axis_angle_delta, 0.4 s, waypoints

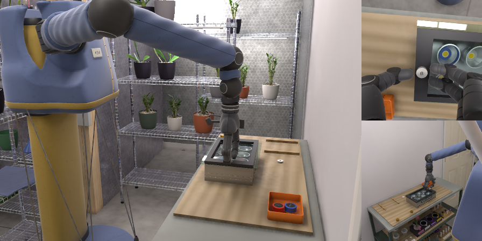R 786 -356 98, 0 0 -100, 6 100 0, 30, tips 0 -28 159, 15 25 160, -15 25 160. Base. Camera 870 -1510 551, -21 94 -26, 98 22 -1

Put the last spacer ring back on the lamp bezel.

position: 0.0 0.0 0.5; gripper: 3.4; thumb: 0.0 -0.1 -0.1; index: 0.0 0.2 0.0; middle: 0.0 0.2 0.0
base: 0.0 0.0 0.0
